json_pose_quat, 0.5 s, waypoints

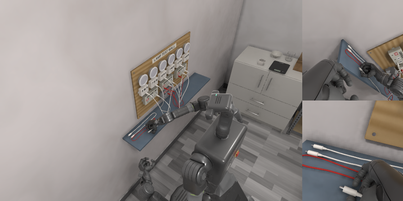R 532 -33 876, 6 42 -90, 99 -13 0, 9, tips 18 30 106, 18 64 108, 6 43 74, -10 40 66, -21 39 60. L 314 204 1009, 7 -100 -6, -94 -9 32, 9, tips 18 -30 106, 17 -65 108, 6 -43 74, -10 -40 66, -21 -39 60. Base. Camera -172 703 2149, 49 -54 -68, -77 -64 -5
{"right": {"position": [0.532, -0.033, 0.876], "rotation": [0.144, -0.734, -0.643, -0.165], "gripper": 0.009, "thumb": [0.018, 0.030, 0.106], "index": [0.018, 0.064, 0.108], "middle": [0.006, 0.043, 0.074], "ring": [-0.010, 0.040, 0.066], "little": [-0.021, 0.039, 0.060]}, "left": {"position": [0.314, 0.204, 1.009], "rotation": [0.543, 0.607, -0.401, 0.419], "gripper": 0.009, "thumb": [0.018, -0.030, 0.106], "index": [0.017, -0.065, 0.108], "middle": [0.006, -0.043, 0.074], "ring": [-0.010, -0.040, 0.066], "little": [-0.021, -0.039, 0.060]}, "base": [0.000, 0.000, 0.000]}

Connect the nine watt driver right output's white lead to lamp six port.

{"right": {"position": [0.532, -0.033, 0.873], "rotation": [0.143, -0.735, -0.642, -0.164], "gripper": 0.002, "thumb": [0.017, 0.035, 0.106], "index": [0.018, 0.059, 0.108], "ring": [-0.010, 0.040, 0.065], "little": [-0.021, 0.039, 0.059]}, "left": {"gripper": 0.010, "thumb": [0.018, -0.029, 0.106], "index": [0.017, -0.065, 0.107]}}
